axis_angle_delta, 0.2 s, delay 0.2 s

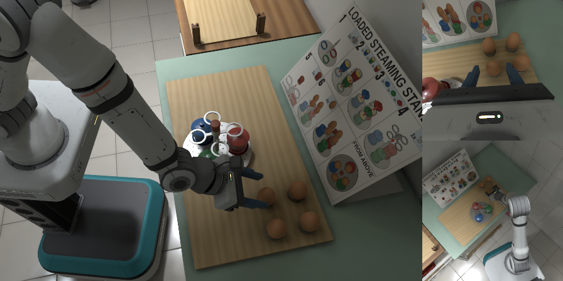R 639 -95 82, 77 13 -63, 16 -99 0, 60. Camera 581 -386 770, -8 52 -85, 100 9 -4

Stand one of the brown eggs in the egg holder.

position: 1.8 0.2 -3.6
